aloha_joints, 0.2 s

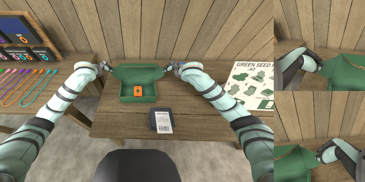R joints 44 46 -26 111 52 -80 119, 597 -165 184, 36 61 -71, 86 -50 1, 0, tips 11 36 103, 18 43 104, 3 46 105. L joints 43 39 -22 111 50 -84 115, 598 151 183, 35 -61 -71, -87 -50 -1, 0, tips 11 -36 103, 17 -43 104, 4 -46 106. Torso joints 222. Base. Head 0 44. Camera 151 0 558, 61 0 -80, 0 -100 0
[0.742, 0.688, -0.383, 1.932, 0.878, -1.470, 2.005, 0.00, 0.011, -0.036, 0.103, 0.017, -0.043, 0.104, 0.004, -0.046, 0.106, 0.765, 0.809, -0.457, 1.944, 0.901, -1.396, 2.072, 0.00, 0.011, 0.036, 0.103, 0.018, 0.043, 0.104, 0.003, 0.046, 0.105, 0.222, 0.000, 0.000, 0.000, 0.001, 0.769]

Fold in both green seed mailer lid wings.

[0.743, 0.613, -0.410, 1.980, 0.796, -1.622, 2.168, 0.00, 0.019, -0.071, 0.080, 0.016, -0.021, 0.090, 0.004, -0.030, 0.096, 0.771, 0.740, -0.479, 1.993, 0.835, -1.558, 2.239, 0.00, 0.019, 0.072, 0.079, 0.015, 0.020, 0.090, 0.004, 0.030, 0.095, 0.222, 0.000, 0.000, 0.000, 0.001, 0.769]
